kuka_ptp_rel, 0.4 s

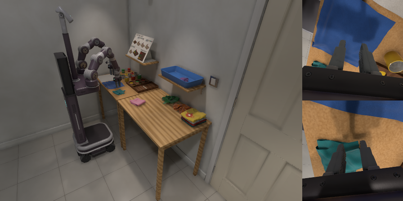R joints -31 42 19 94 -1 25 104, 409 23 56, 1 0 -100, 95 32 0, 32. L joints 8 19 34 91 1 40 -83, 427 240 143, -7 -3 -100, 96 28 -8, 31. Torso joints 681. Base. Camera -290 -1768 951, 48 72 -50, 84 -54 2

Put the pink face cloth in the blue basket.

R: PTP_REL {A1 -0.27, A2 -0.06, A3 0.07, A4 -0.04, A5 -0.08, A6 0.10, A7 5.79}
L: PTP_REL {A1 -0.05, A2 0.15, A3 -0.09, A4 -0.17, A5 -0.38, A6 0.25, A7 -3.76}
